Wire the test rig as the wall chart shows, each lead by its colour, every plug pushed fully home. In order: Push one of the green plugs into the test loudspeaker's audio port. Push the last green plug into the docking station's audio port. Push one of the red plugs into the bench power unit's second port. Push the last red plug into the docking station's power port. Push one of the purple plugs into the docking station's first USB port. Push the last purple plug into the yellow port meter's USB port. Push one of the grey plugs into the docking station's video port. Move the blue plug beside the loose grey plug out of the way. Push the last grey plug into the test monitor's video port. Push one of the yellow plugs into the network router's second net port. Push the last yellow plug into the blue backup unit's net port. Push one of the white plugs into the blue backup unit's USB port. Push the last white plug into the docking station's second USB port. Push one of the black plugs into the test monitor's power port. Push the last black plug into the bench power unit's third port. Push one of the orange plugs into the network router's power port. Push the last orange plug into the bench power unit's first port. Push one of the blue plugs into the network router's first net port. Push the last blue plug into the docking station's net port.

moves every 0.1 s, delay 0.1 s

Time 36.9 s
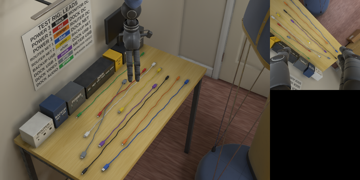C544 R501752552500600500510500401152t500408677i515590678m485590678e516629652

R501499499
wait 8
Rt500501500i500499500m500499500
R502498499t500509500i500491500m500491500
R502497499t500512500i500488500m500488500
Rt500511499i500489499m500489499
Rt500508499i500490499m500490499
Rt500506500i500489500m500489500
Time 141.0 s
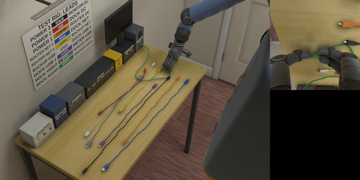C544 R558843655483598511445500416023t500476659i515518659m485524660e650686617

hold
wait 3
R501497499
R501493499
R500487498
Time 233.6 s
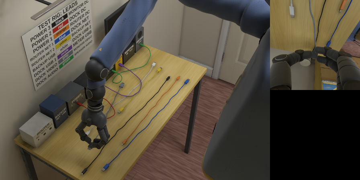C544 R460816493489597477592501460008t500481659i515507661m485516661e529671578

R519495452i500494497m500493497e484504482
R514494451t500505498i500496498m500495498e482505479
R510493450e480506475
R507492449500500499500e479505473
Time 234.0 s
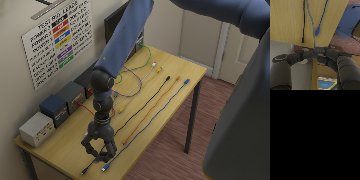C544 R468813472490597477592501460008t500481659i515507661m485516661e522671571

R505491449e478504470
R504492449e478504468
R502490449e479504467
R501490449e479503464
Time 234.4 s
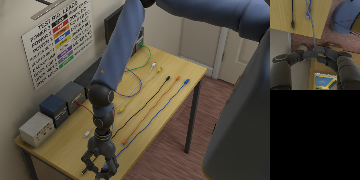C544 R470810450490597477592500460008t500481659i515507661m485516661e512673557

R501490450e480503463
R500490449e481503462
R499490450e482502461
R498489451e484502462
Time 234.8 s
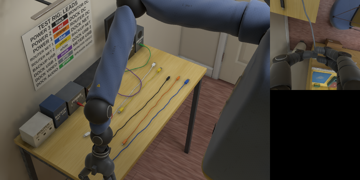C544 R470806428490597477592500460008t500481659i515507661m485516661e503674541

R499491458e487500467
R500493470e491499475
R501497499500505501500e501501503
R504500528500510501500
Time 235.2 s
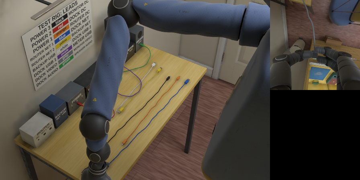C544 R469802410490597477592500460008t500481659i515507661m485516661e496673526

R506502545499511501500
R507503551499512500500
R507503552500512500500
R507504551500512501500e523498543
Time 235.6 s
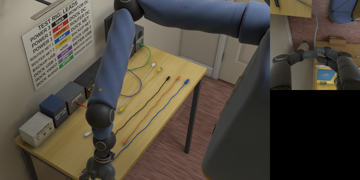C544 R470803427486597479584500446008t500481659i515507661m485516661e503675541

R506505549500512501500e524498542
R506504549500511500500
R506504550501511500500
R505504551501512500500
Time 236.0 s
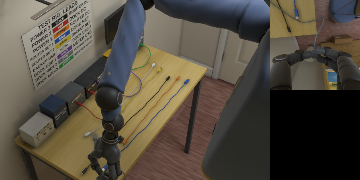C544 R473806450481596481573501432008t500481659i515507661m485516661e514675560

R505505550500512500500e530499537
R506505550500512500500
R505504549501511500500
R505505550501511500500
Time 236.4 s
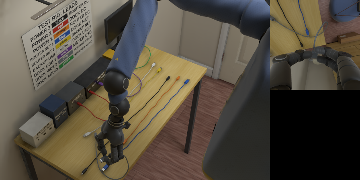C544 R476808473478596485559501419008t500481659i515507661m485516661e527674577

R505505550501512501500e534501531
R506505550501512501500e534498530
R506504549501512501500e534499527
R505504549501512500500e534500526
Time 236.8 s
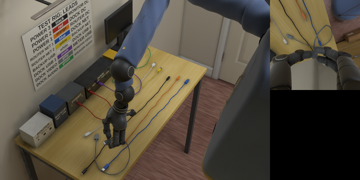C544 R478811496475596490544502410008t500481659i515507661m485516661e542674590

R505504550501512500500e535500525
R505504550501511501500e536501523
R505505550501511501500e535501521
R505505550501512500500e533501519
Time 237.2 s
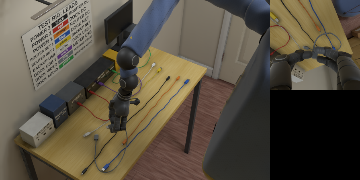C544 R481813519473596495527503404008t500481659i515507661m485516661e558674600

R504504549501512501500e531498517
R503505549501512501500e529498515
R503505550501512500500
R504505550501512500500
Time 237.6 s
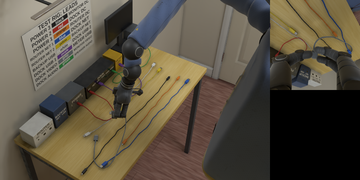C544 R483816542472596501509504400008t500481659i515507661m485516661e571674607

R503506550501512501500
R503506550501511501500e525502510
R502506549501511501500e520502507
R501506550501512500500e517502506
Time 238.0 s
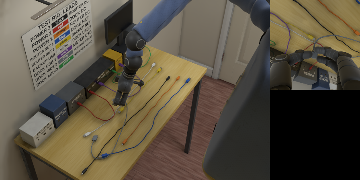C544 R485819565472596506491504400008t500481659i515507661m485516661e583675612

R500507549501512500500i500495497e513504504
R500508549501512501500e512506503
R499509550501512501500e509507502
R497509550501512500500
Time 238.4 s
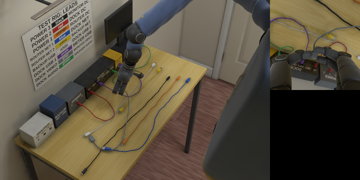C544 R485823588473596512473504404008t500481659i515507661m485516661e589676614

R495510549502512500500
R492511546502511501500t500506497m500494497
R490513538501511501500t500507497i500494497e489513495
R488512529501511500500t500507496i500494496m500493497
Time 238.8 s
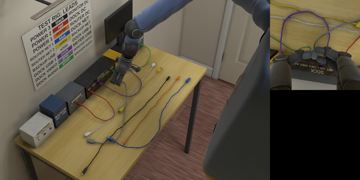C544 R483828610476595517456505410008t500481659i515507661m485516661e590680614

R489508517501507500500t500508496i500493496
R493505509t500509495m500492496
R496501503t500508496
Rt500506497i500495497m500494497
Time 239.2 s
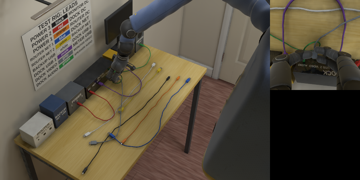C544 R479833620478595520447505415007t500481660i515506661m485516661e585683612

Rt500505498i500496498m500495498
hold
Rt500505497
hold
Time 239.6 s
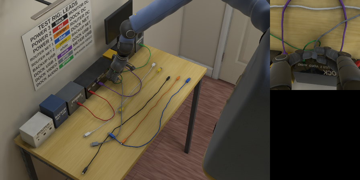C544 R479833620478595520447505415007t500481660i515506661m485516661e585684612

hold
R499499498
hold
R500498499
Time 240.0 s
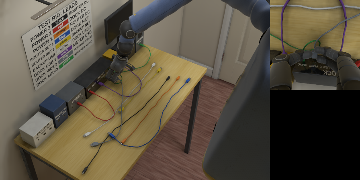C544 R478833620477595520447506415007t500481660i515506661m485516661e584684612

hold
hold
R494499503500501501500
R487500507
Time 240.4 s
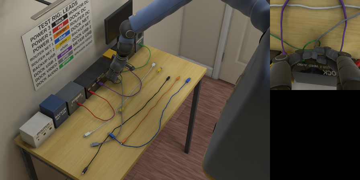C544 R478833620477595520447506415007t500481660i515506661m485516661e584684611

R489500505
R494500503501500500500
R496499502t500506497i500495497
R496499502t500507497m500494497
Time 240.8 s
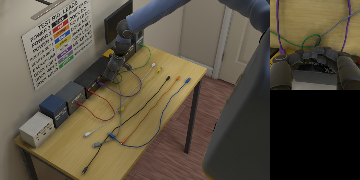C544 R474834623477595521446505416008t500481660i515506661m485516661e581685610

R495498502i500494497
R495498502t500508496i500494496m500493496
R495498502i500493496m500492496
Rt500509496
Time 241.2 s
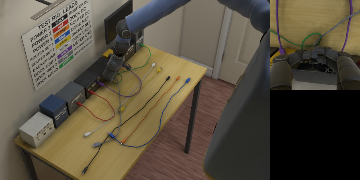C544 R474834624477595521446506416007t500481659i515507661m485516661e580686610

hold
hold
R496497501504500504500e503500501
R495497501507500508500t500508496e508502503
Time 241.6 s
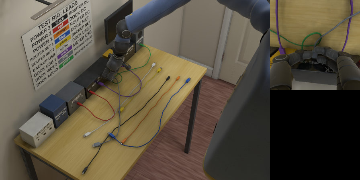C544 R473834624477595521446506416007t500482659i515507661m485516661e580686610

R494496502509500509500t500507496i500494496m500493496
R494496502509500509500t500507497i500494497
R494497502508499509500i500495498m500493497
R495498501508499509500t500506497
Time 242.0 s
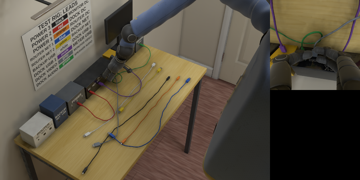C544 R472834625467589532445510417005t500481659i515506660m485513660e585686611

R493497502508499510500m500499500
R493496503507499510500
R493496504504500507500e503504500
Ri500496500
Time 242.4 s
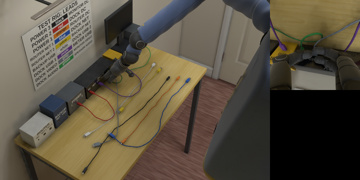C544 R472834624456580541445512417004t500481660i515505658m485509658e590689612

R493497503
hold
R494497503t500508496i500495500
R498497501t500512493i500492498m500496498
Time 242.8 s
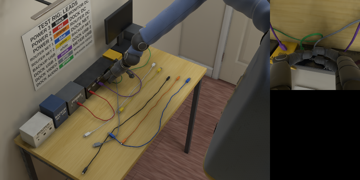C544 R472834625455579541445512418004t500481660i515505658m485509658e590689612

R502497498t500514492i500490497m500494497
R503496497t500509494i500496498m500499498
R503494496t500500498i500508500m500510502
R503491495t500494499i500516501m500517504
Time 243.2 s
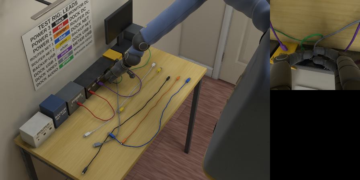C544 R473833624454579542444511418001t500482660i515506659m485505656e592689613

R505488493t500492499i500516501m500515503
R508486482499501499500i500511501
R508484469497502497500t500497500e498492501
R507485458496502496500i500501500e492493499
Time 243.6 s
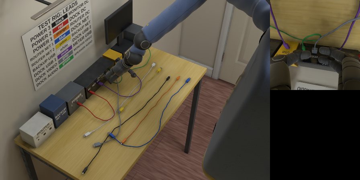C544 R475829620455579541444511418024t500475659i515522660m485522660e594687614

R506488451495502496500e488496497
R505492447495503495500t500501500
R504493447495503495500
R504495447495503495500
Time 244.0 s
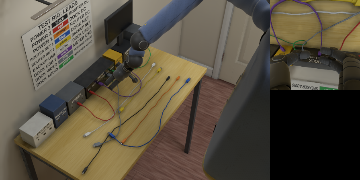C544 R477824600460584537442508419026t500475659i515523660m485523660e590684613

R503497446496503495500e473507490
R503498446496503496500e470505488
R502498446495502496500e471506487
R502499446495502495500e471509486
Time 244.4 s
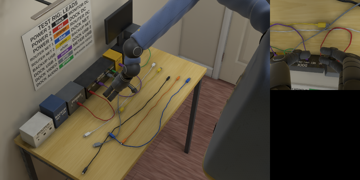C544 R479823578466588533439506421025t500476659i515523660m485523660e580687609

R502500447495503495500e470511484
R502501447495503496500e469510482
R503503446495502496500e470510482
R502505446495502496500
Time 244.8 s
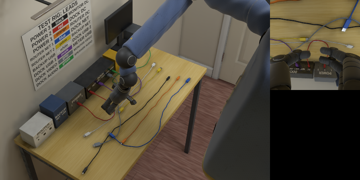C544 R479824555472592527437503423025t500476659i515523660m485523660e567690603

R502507449496502496500
R502508456496502496500
R502509465495502496500
R502508477496502497500
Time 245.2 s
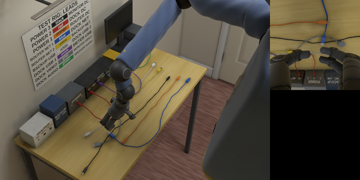C544 R480827533478595521434501425025t500476659i515523660m485523660e555697595

R502506485497501498500e495505495
R501503493
hold
R500499498
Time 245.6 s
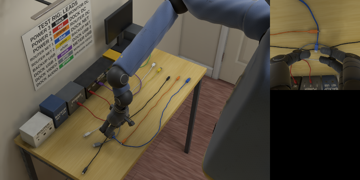C544 R480830526481597517433500426025t500476659i515523660m485523660e552699592

hold
R500501498
R498513497500501500500
R496525497500502500500
R497523497500502500500
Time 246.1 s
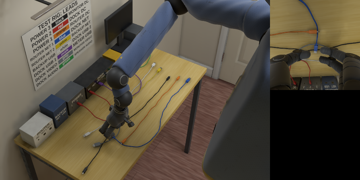C544 R480833525481597517433500426025t500476659i515523660m485523660e551701591

R499514498
R500507499
R501503499
hold
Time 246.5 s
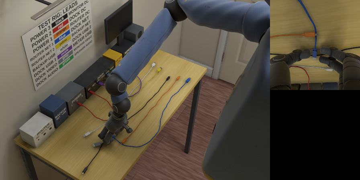C544 R479841525482597517431500427025t500476659i515523660m485523660e551707589

hold
Rt500504500i500496500m500496500
Rt500505500i500495500m500495500
Ri500495500
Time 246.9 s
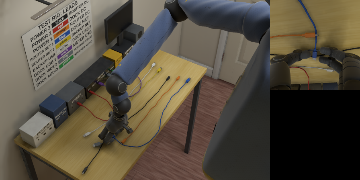C544 R479841525482597517431500427021t500478659i515522660m485521660e551707589

Rt500503500i500495500m500495500
Rt500503500i500495500m500495500
Rt500503500i500495500m500495500
Rt500503500i500495500m500495500
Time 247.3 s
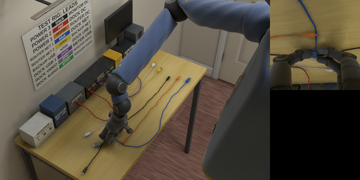C544 R479841525482597517431500427011t500482659i515516660m485515660e551707589

Rt500504500i500495500m500495500
Rt500504500i500495500m500495500
Rt500499500i500495500m500500499
Rt500502498i500499499m500497498
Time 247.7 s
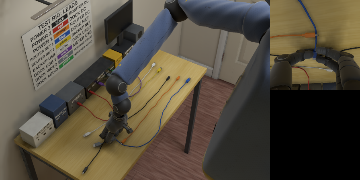C544 R479841525482597517431500427005t500484660i515510660m485513661e551707589

Rt500504497i500499498m500495497
Rt500507496i500498497m500494497
R500496499
R501493499t500507496i500497499m500492496e499493502
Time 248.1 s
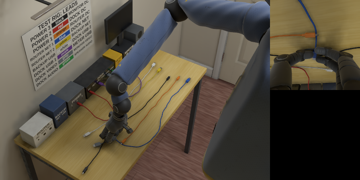C544 R479841525482597517431500427003t500485659i515507658m485513661e551707589

R501489499e499492502
R500486499
R500485499
R500486499
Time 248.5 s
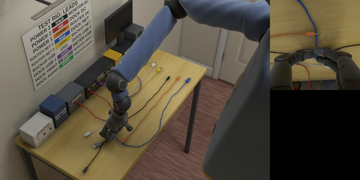C544 R479837525482597517431500427002t500485658i515505657m485514661e551704590

R500491499
hold
hold
hold
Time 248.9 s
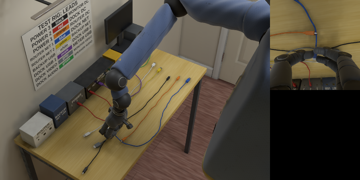C544 R479834525482597517431500427002t500485658i515505657m485514661e551702590

Rt500506497m500490495
R501499498
hold
R501499499
